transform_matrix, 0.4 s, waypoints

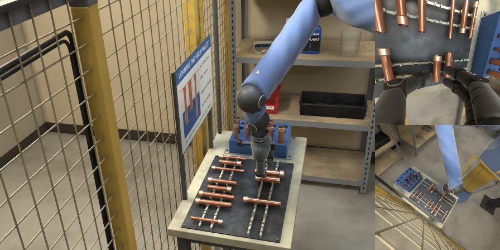R 700 -214 93, 7 -38 -92, 24 -89 38, 28, tips 0 -26 176, 15 25 178, -15 24 178. Base. Camera 139 1022 976, 52 -72 -46, -83 -55 -7
matrix: 0.968 0.240 0.072 0.700 0.249 -0.891 -0.379 -0.214 -0.027 0.384 -0.923 0.093; gripper: 0.028; thumb: 0.000 -0.026 0.176; index: 0.015 0.025 0.178; middle: -0.015 0.024 0.178
base: 0.000 0.000 0.000

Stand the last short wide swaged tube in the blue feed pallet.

matrix: 0.963 0.259 0.071 0.702 0.266 -0.885 -0.381 -0.237 -0.036 0.386 -0.922 0.033; thumb: 0.000 -0.025 0.176
base: 0.000 0.000 0.001
